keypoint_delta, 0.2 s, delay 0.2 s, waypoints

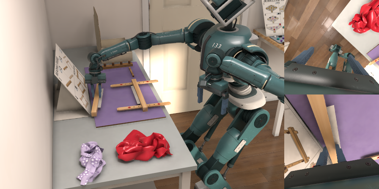R -273 928 1644, 0 98 -20, 100 1 2, 25. L 264 725 1180, 1 100 0, -65 0 76, 110. Base. Camera 971, -1 49 87, 100 2 0

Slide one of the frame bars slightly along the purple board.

R512491496517500495496500506 L500500500 B500500500
